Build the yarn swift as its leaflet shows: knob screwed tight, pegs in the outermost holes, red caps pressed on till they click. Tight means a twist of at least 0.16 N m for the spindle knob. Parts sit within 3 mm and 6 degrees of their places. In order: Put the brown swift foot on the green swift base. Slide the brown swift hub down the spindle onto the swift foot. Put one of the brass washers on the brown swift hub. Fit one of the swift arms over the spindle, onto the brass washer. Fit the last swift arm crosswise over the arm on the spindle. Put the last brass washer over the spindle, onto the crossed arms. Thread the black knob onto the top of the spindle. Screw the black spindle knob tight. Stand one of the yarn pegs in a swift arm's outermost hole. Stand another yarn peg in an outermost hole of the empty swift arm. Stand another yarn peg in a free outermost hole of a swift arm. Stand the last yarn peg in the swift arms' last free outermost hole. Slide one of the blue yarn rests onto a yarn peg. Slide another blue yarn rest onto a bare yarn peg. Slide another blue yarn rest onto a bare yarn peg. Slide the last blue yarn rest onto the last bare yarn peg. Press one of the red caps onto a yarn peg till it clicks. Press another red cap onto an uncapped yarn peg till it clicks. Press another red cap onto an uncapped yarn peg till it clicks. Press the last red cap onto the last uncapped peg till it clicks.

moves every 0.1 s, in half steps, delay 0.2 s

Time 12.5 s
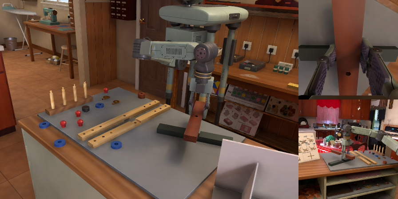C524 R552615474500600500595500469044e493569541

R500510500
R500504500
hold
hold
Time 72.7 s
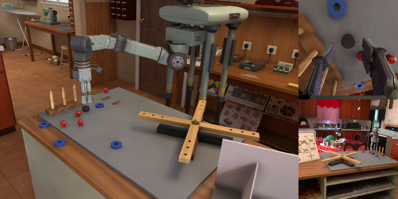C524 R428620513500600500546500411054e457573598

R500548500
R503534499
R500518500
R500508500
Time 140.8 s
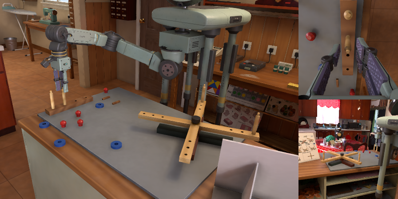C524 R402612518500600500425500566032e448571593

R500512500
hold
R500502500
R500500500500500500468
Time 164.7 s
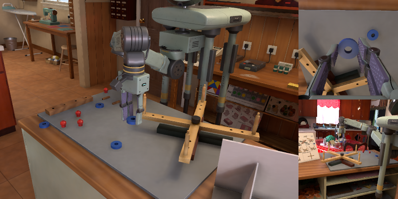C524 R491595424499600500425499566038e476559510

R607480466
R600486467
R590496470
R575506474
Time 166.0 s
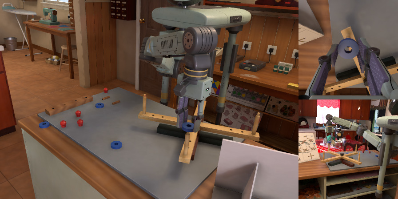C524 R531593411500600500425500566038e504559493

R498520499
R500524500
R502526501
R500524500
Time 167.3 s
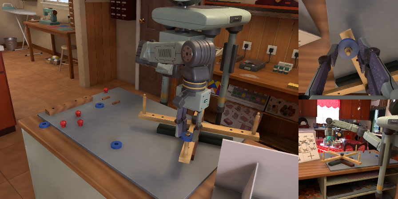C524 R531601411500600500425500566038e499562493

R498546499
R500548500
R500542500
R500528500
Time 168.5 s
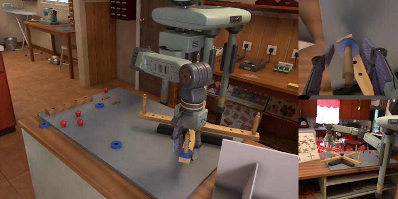C524 R531616411500600500425500566055e494568492

R500480500
R500454500
R499424502
R495406502
R491404505
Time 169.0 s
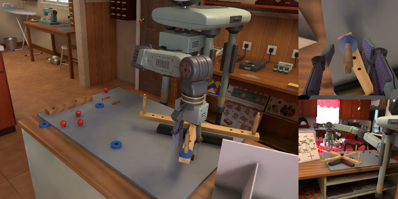C524 R531610411500600500425500566055e496566493

R488412508500500500505
R484424508
R478434511
R474444515
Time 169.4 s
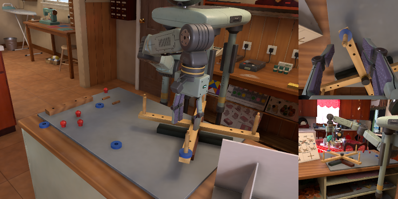C524 R529589413500600500425500566057e502558494

R469450518
R464464520
R461474521
R456486523
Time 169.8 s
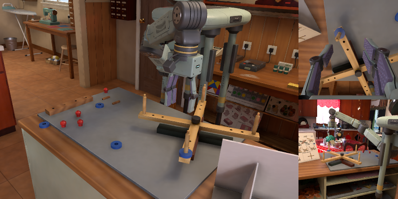C524 R523577416500600500425500566060e504553496

R453496526
R447508530
R441520532
R436538535
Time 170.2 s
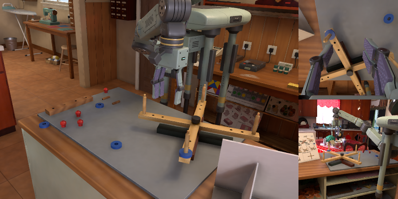C524 R513575421500600500425500566060e496550501

R434554536
R430566539e418532549
R430574539e424536549
R433578537
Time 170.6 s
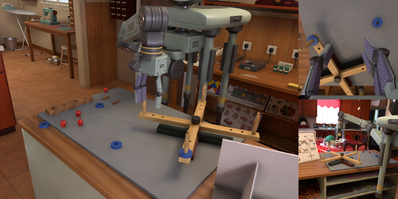C524 R499584429499600500425500566060e480552511

R433582537
R434580536
R436582535
R444580531
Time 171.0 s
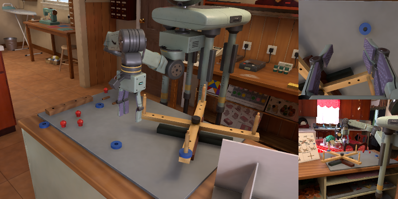C524 R484602437500600500425500566060e465560522

R458572524
R474554515
R486534507
R495516502
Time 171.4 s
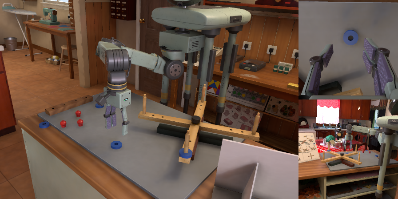C524 R473618443500600500425500566060e455568531

hold
hold
hold
R500518500
R500538500
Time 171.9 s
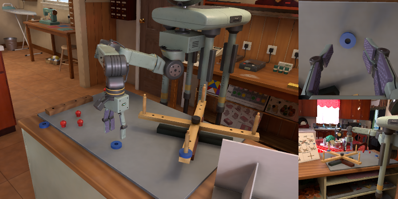C524 R472621444500600500425500566060e454570532

R501548498
R503546499
R500534500
R499520502
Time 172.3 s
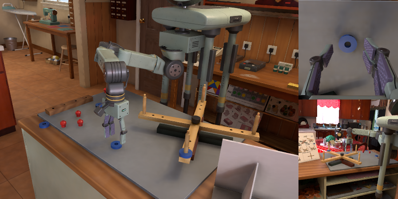C524 R472628444500600500425500566060e453573532

hold
R500502500
R500500500500500500460
R500500500500500500460
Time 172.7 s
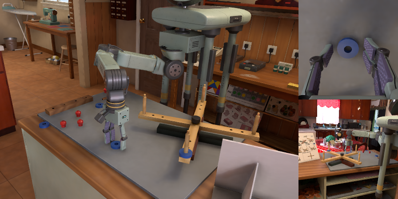C524 R472633444500600500425500566060e452575532

R500500500500500500460
R500500500500500500460
R500500500500500500460
R500500500500500500490
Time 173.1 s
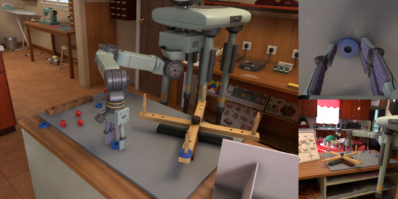C524 R472633444500600500425500566044e452575532

R500500500500500500490
R500500500498500499490
hold
hold
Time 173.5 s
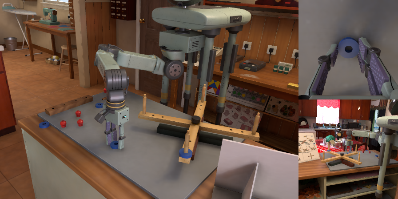C524 R472633444500600500425500566039e452575532

hold
hold
R503486499
R509470499
R528454501
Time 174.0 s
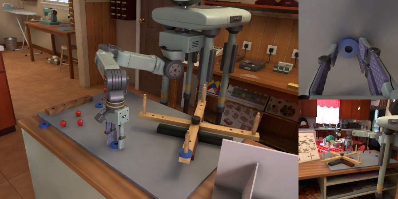C524 R472633444500600499425500566039e452575532

R549448501
R569446500
R584446500
R594450502
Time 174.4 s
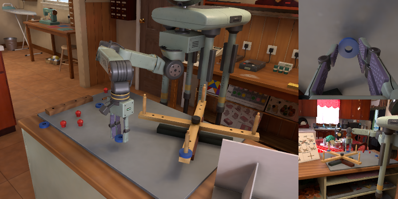C524 R478625444500600499425500566039e454571531

R597452501
R597456501
R596460502
R601460502
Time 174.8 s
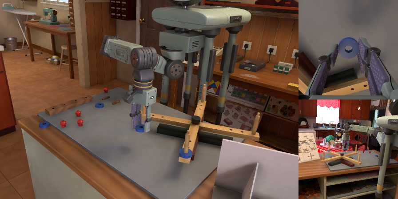C524 R498613444499600499425500566039e460563526

R601462502e539496453
R601464500e540510445
R600468499e546500450
R601468500
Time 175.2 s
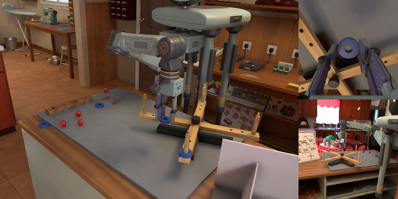C524 R520604445499600499425500566039e469559517

R605470502
R603474501
R603476501
R603476501e569506453
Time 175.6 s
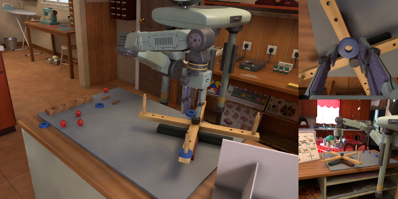C524 R542597445499600500425500566039e480556507

R605478502e574514450
R608482501
R607484503
R605488502
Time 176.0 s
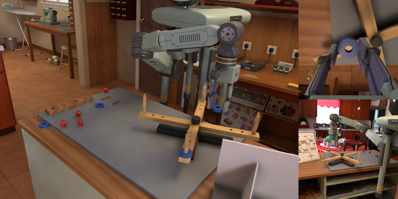C524 R565592445500600500425500566039e496556498

R600494499
R588500501
R571508501
R545514501
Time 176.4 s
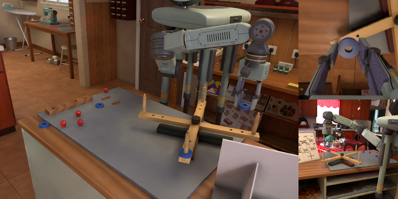C524 R589589445499600500425500566039e516554492

R522518500
R507512499501500498500
hold
R500500500
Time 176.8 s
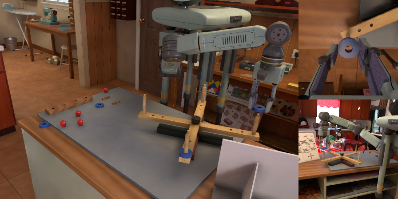C524 R599592445500600499425500566039e525555490

hold
R500502500
R500506500
R500514500
R500520500
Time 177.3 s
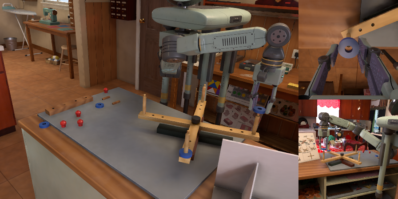C524 R600593445500600500425500566039e525556490

R500526500
R500526500
R500524500
R500518500
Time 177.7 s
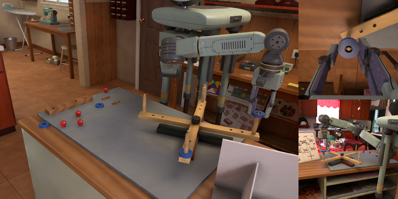C524 R600598445500600500425500566039e524557489

R500510500
R500504500
hold
hold
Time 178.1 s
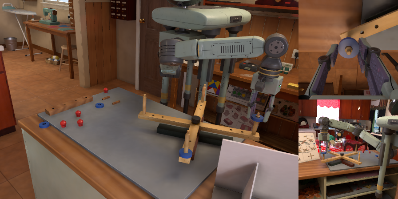C524 R600601445500600500425500566039e523559488

hold
R500514500
R500528500
R500540500
R500544500
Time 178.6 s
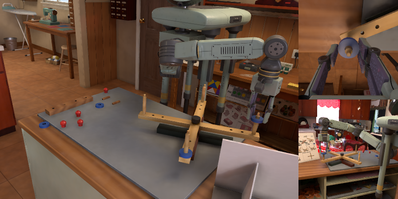C524 R600603445500600500425500566039e522559488

R500548500
R500544500
R499530502
R500516500500500500516
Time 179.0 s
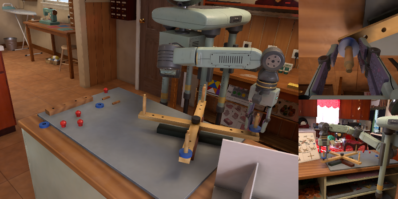C524 R600613445500600500425500566039e520563487

R500508500
hold
hold
hold
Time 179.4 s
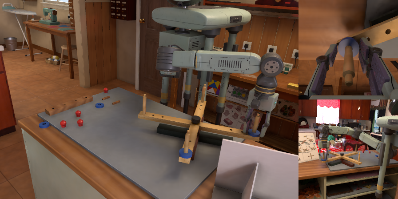C524 R600616445500600500425500566047e520565486

hold
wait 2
R498486499
R494472498500500500505
R480466496
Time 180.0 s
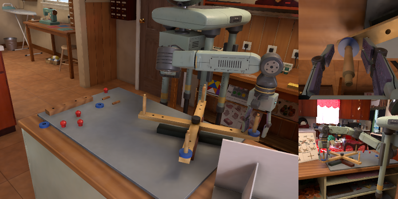C524 R600616445500600500425500566055e520565486

R460468492
R436478487500498500500
R414486482
R400494481500498500500e426506517
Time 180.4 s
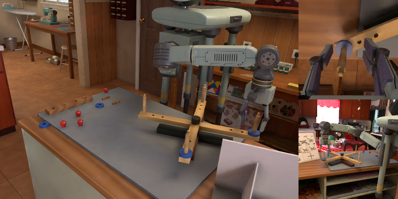C524 R594609444500600500425500566060e517562488

R396498479500498500500
R396504479502498501500
R394504480502498501500
R396506484500496500500
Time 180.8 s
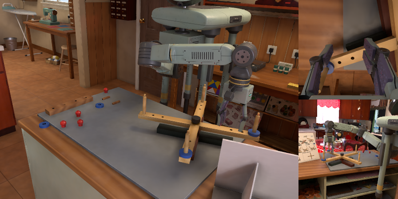C524 R572608440500600499424501565060e502563492

R396506486
R397506488
R398506491501498503500
R402506492
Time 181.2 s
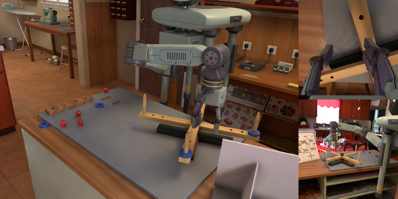C524 R549609436501600500423501563061e487564498

R398506495500498500500
R399506500500498500500
R398506502
R400506502499498502500
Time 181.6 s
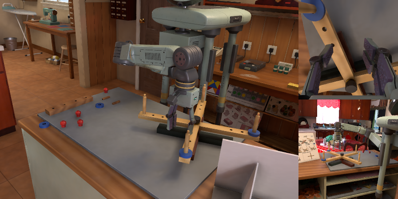C524 R526611435501600500422501562060e475566506

R396506505e459516537
R399506509500498500500
R398506512
R401504516502498501500
